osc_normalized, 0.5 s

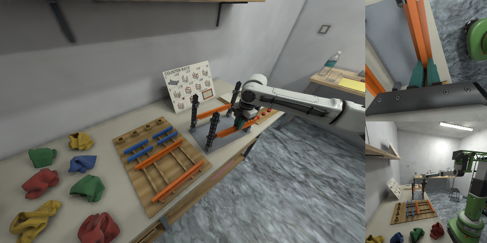R 700 -358 138, -1 0 -100, -98 19 1, 11. Base. Head -37 43. Camera 508 145 595, 58 -44 -68, -60 -80 0

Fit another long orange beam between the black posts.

[0.088, 0.012, 0.000, 0.000, 0.000, 0.000, 0.99, 0.000, 0.000, 0.000, 0.000, 0.000]
